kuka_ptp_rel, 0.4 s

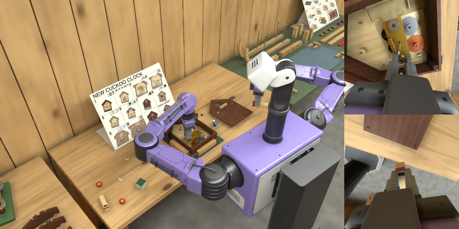R joints 121 80 66 121 60 115 144, 417 -339 982, 0 -1 -100, 60 -80 0, 19. L joints 91 25 86 93 -56 -105 -9, 496 43 911, 0 0 -100, -94 35 0, 17. Torso joints 720. Base. Camera -460 726 2031, 65 -41 -64, -57 -82 -5

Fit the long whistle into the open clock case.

R: PTP_REL {A1 -0.29, A2 0.11, A3 -0.13, A4 0.14, A5 -0.03, A6 -0.48, A7 0.28}
R: GRIP(0.0)
L: PTP_REL {A1 -6.79, A2 -0.18, A3 7.47, A4 0.14, A5 -2.13, A6 -7.00, A7 -46.09}
L: GRIP(0.0)
SET_torso({t1 2.8})
